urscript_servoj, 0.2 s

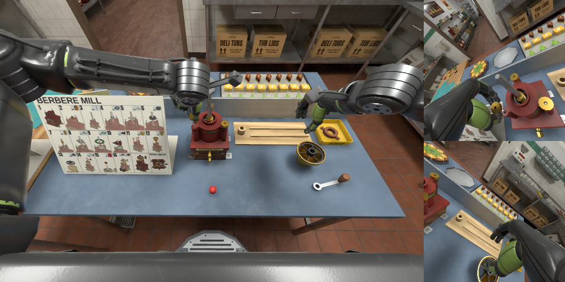R joints 113 73 -111 131 63 -68 64, 431 -274 244, 0 0 -100, 100 0 0, 42, tips 15 18 124, 24 76 125, 6 75 125, -10 40 66, -22 39 60. L joints 101 23 -101 112 62 -92 109, 474 58 226, 0 0 -100, -94 -33 0, 19, tips 15 -30 124, 24 -63 126, 6 -65 125, -10 -42 56, -22 -42 51. Torso joints 459. Base. Head 0 54. Camera 96 -2 618, 58 0 -81, 0 -100 0
servoj([1.9806, 1.2814, -1.9383, 2.2777, 1.1034, -1.1785, 1.1095]) # right
rq_move(143) # right
set_thumb([0.015, 0.018, 0.124]) # right
set_index([0.024, 0.076, 0.125]) # right
set_middle([0.006, 0.075, 0.125]) # right
set_ring([-0.010, 0.040, 0.066]) # right
set_little([-0.022, 0.039, 0.060]) # right
servoj([1.7676, 0.4011, -1.7704, 1.9509, 1.0826, -1.5994, 1.9077]) # left
rq_move(205) # left
set_thumb([0.015, -0.030, 0.124]) # left
set_index([0.024, -0.063, 0.126]) # left
set_middle([0.006, -0.065, 0.125]) # left
set_ring([-0.010, -0.042, 0.056]) # left
set_little([-0.022, -0.042, 0.051]) # left
set_torso([0.459])
set_base([0.000, 0.000, 0.0000])
set_head([0.0016, 0.9491])

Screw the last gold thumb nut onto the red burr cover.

servoj([1.9803, 1.2803, -1.9383, 2.2773, 1.1033, -1.1785, 1.1098]) # right
set_middle([0.006, 0.076, 0.125]) # right
set_little([-0.021, 0.039, 0.060]) # right
servoj([1.7599, 0.4008, -1.7747, 1.9551, 1.0735, -1.5984, 1.9155]) # left
rq_move(244) # left
set_thumb([0.017, -0.045, 0.120]) # left
set_index([0.022, -0.054, 0.123]) # left
set_middle([0.006, -0.058, 0.123]) # left
set_little([-0.021, -0.042, 0.051]) # left
set_base([0.000, 0.000, -0.0002])
